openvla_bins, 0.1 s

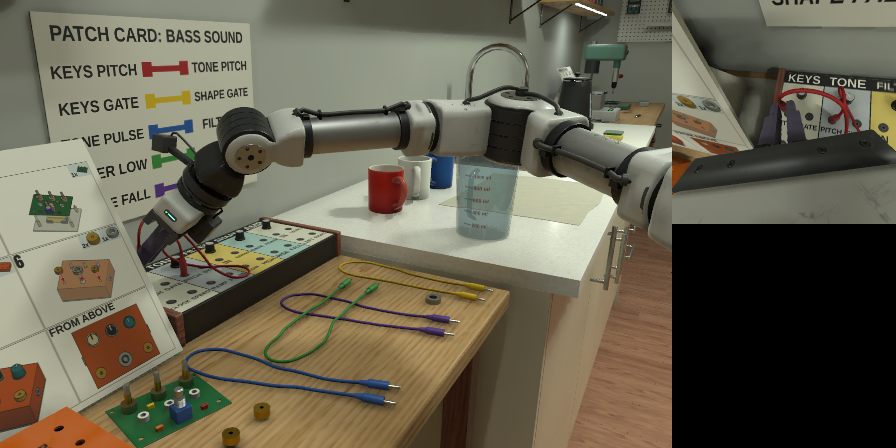R -261 42 759, -67 65 36, 21 -30 93, 9. Base. Camera 342, 0 -95 -30

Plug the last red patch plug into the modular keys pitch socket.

128 129 129 128 128 128 0 128 128 128
